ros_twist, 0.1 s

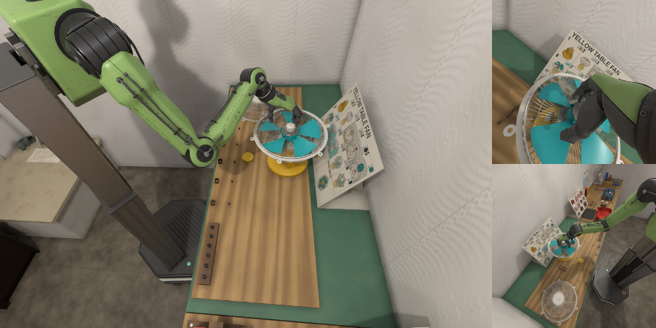R 501 -358 223, 0 0 -100, 72 -70 0, 70, tips 15 4 124, 21 89 126, 4 89 125, -12 91 122. Base. Camera -77 -792 887, 40 46 -79, 70 -71 -7

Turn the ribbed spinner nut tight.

twist: {linear: {x: -0.048, y: -0.056, z: 0.007}, angular: {x: -0.03, y: -0.02, z: -0.26}}
gripper: {position: 0.070}
thumb: {thumb_x: 0.000, thumb_y: 0.000, thumb_z: 0.000}
index: {index_x: 0.000, index_y: 0.000, index_z: 0.000}
middle: {middle_x: 0.000, middle_y: 0.000, middle_z: 0.000}
ring: {ring_x: 0.000, ring_y: 0.000, ring_z: 0.000}
cmd_vel: {linear: {x: 0.000, y: 0.000}, angular: {z: 0.00}}
